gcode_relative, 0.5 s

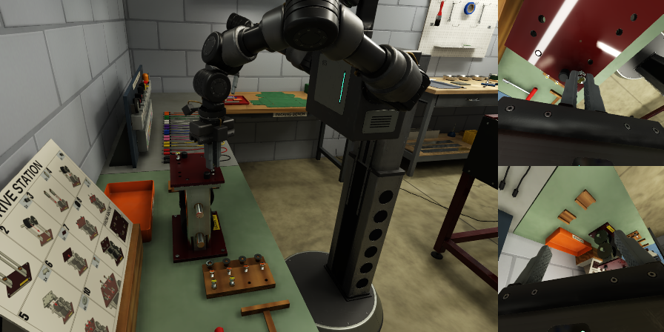R 454 -334 1122, 25 40 -88, -85 53 0, 100. L 565 204 1039, 0 0 -100, -88 -47 0, 12. Camera 667 950 1394, -24 -87 -43, -97 24 4

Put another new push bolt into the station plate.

T2 G91 G1 X0.5 Y-0.2 Z-0.3 A0.3 B0.0 C-56.4 S26.6
